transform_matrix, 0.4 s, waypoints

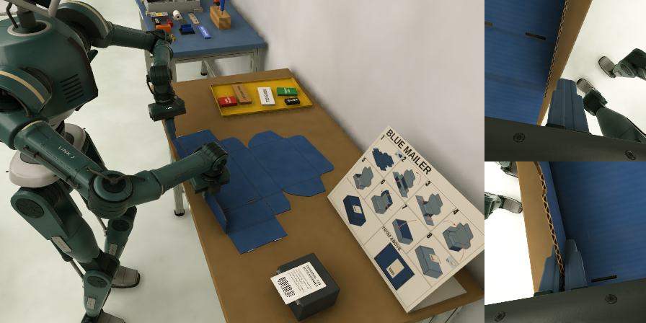R 483 -92 886, -13 23 -97, 86 51 0, 3. L 340 107 953, 15 -22 -96, -85 -53 -1, 0. Base. Camera 601 -931 1763, -1 75 -66, 100 6 4
right matrix: -0.492 0.861 -0.129 0.483 0.830 0.509 0.226 -0.092 0.261 0.004 -0.965 0.886; gripper: 0.003
left matrix: 0.509 -0.848 0.148 0.340 -0.820 -0.530 -0.217 0.107 0.262 -0.011 -0.965 0.953; gripper: 0.000
base: 0.000 0.000 0.000

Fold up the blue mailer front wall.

right matrix: -0.488 0.862 -0.136 0.483 0.833 0.506 0.222 -0.093 0.260 -0.005 -0.966 0.884; gripper: 0.000
left matrix: 0.488 -0.868 0.088 0.325 -0.855 -0.496 -0.154 0.110 0.178 0.000 -0.984 0.891; gripper: 0.001
